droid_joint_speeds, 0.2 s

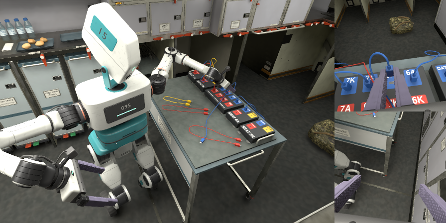R joints 136 68 -119 100 -40 78 126, 429 -228 1068, 6 63 -78, 99 -10 0, 128. L joints 79 134 -91 112 -134 56 74, 162 797 928, 18 74 -65, 97 -23 0, 15. Torso joints 292. Base. Camera 858 -284 1728, -62 45 -64, 59 81 1

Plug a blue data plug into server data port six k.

[0.00, 0.00, 0.00, 0.00, 0.00, 0.00, 0.00, 0.00, 0.06, -0.05, -0.31, -0.03, -0.31, -0.14, 0.21, 1.00, 0.000, 0.000, 0.000, 0.00]
